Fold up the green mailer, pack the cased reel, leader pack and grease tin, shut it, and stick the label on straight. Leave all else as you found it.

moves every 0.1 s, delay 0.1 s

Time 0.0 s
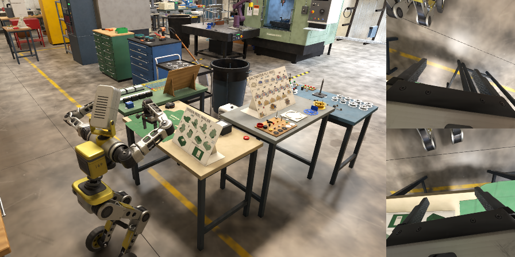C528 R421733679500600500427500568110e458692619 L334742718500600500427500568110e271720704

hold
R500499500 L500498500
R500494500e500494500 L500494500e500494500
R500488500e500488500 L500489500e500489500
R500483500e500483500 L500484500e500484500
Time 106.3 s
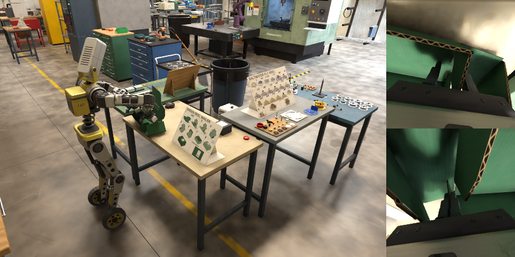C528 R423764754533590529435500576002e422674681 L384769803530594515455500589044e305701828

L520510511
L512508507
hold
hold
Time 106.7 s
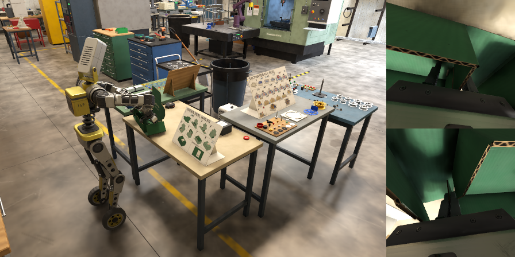C528 R423764754533590529435500576002e422674681 L390771806530594515455500589044e310701826

hold
L501504501
L503505502
L504505502
L503505502
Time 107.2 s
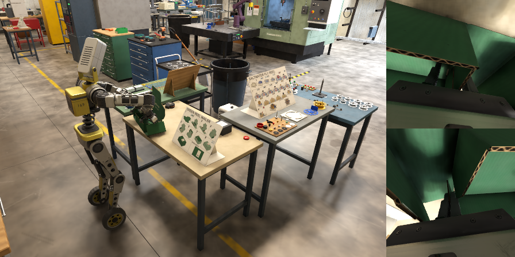C528 R423764754533590529435500576002e422674681 L391771807530594515455500589044e310701825

hold
L501505501
hold
hold
L501505501500500499460
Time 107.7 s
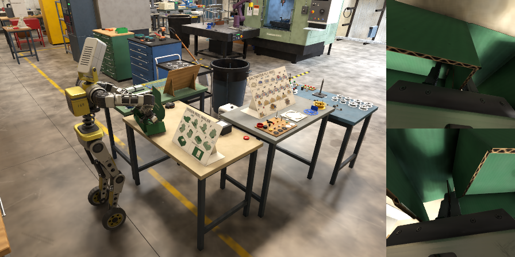C528 R423764754533590529435500576002e422674681 L392771807530594515455500589044e311701825

L501505501500500499460
L501505501500500500473
hold
hold
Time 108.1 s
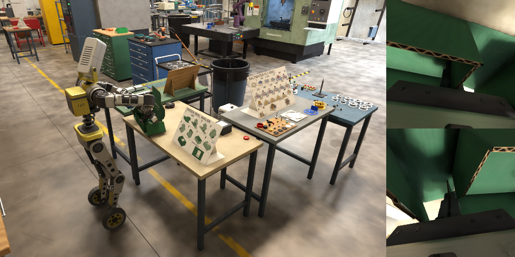C528 R423764754533590529435500576002e422674681 L392771807530594515455500589003e311701825

hold
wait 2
R502503499499500500540
R502503499499500500540
R501502500499501500540
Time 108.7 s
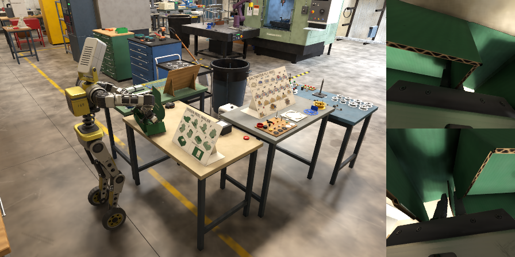C528 R424765753533590529435500576031e422674681 L392771807530594515455500589003e311701825

R500500500500501500532
R501500500500500500500
R501501500
hold
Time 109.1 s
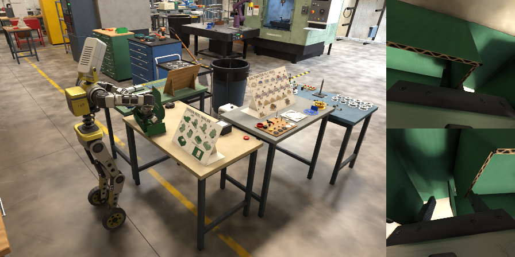C528 R424765753534590528435501576074e422674681 L392771807530594515455500589003e311701825

hold
R500489500e500491500
R498467499e501477493 Le500500498
R496451498500501502500e500469487
R494448496500502507500e498468483
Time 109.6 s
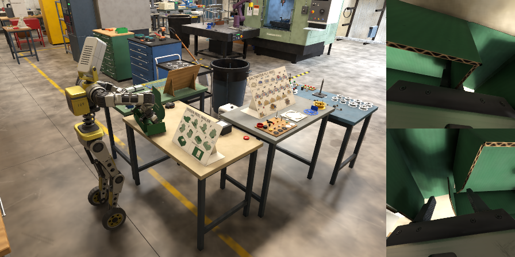C528 R423758753534590528435501576075e422670680 L392771807530594515455500589003e311701825

R493452494500503511500
R493460491501504515500
R492475487502504518500
R492489485505504518500
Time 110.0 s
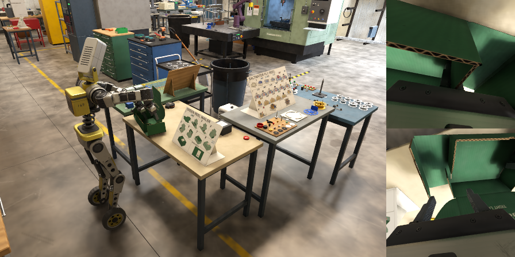C528 R420738750522594527439491579075e422658670 L392771807530594515455500589003e311701825

R492500482507503517500
R492508480509502517500
R492513480509502517500
R493514480510502516500
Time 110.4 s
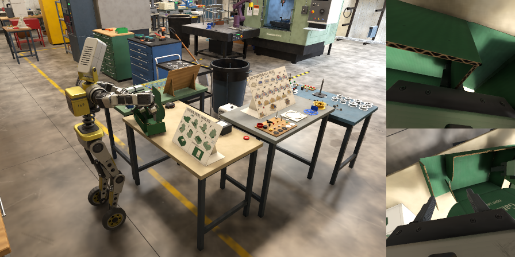C528 R417737742499593536448469579075e419662655 L392771807530594515455500589003e311701825

R493514479510502516500
R493514479509502516500
R495511484507501512500
R498505493
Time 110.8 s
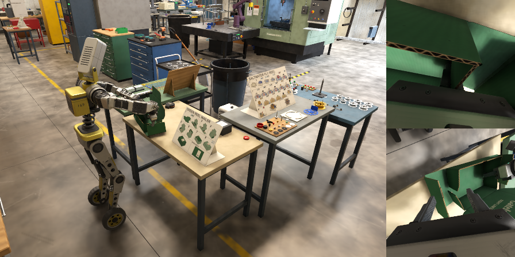C528 R413742733478585548460447575075e414669641 L392771807530594515455500589003e311701825

R499501499501500501500
hold
hold
R501501500
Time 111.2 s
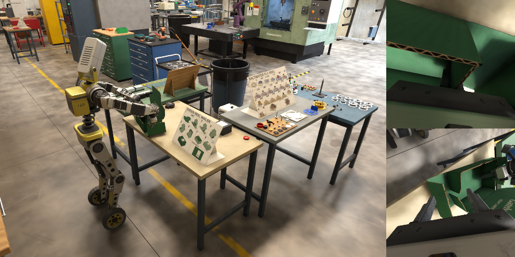C528 R413743731475582551463443573075e413671638 L392771807530594515455500589003e311701825

hold
R503496505497500498500
R506487514493501492500e509486517
R508483522490501488500e514478528
R509485526489501487500e516479538
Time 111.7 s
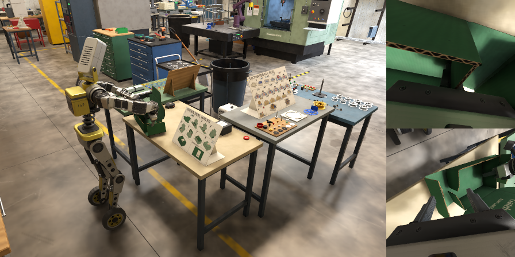C528 R414740735481587546460450577075e414668641 L392771807530594515455500589003e311701825

R509493528489501487500
R509501531489502486500
R509513531489502487500
R508524531490502488500
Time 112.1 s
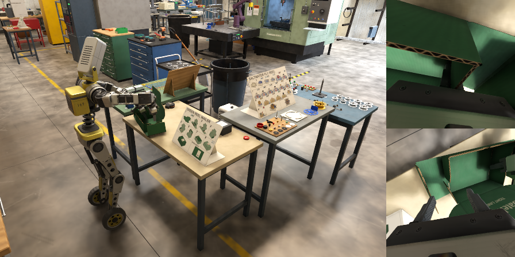C528 R417738747500595532453472584075e421661660 L392771807530594515455500589003e311701825

R506536524492502491500e504509550
R503545515495502495500e501516538
R500538512498501498500
R495520515499500499500
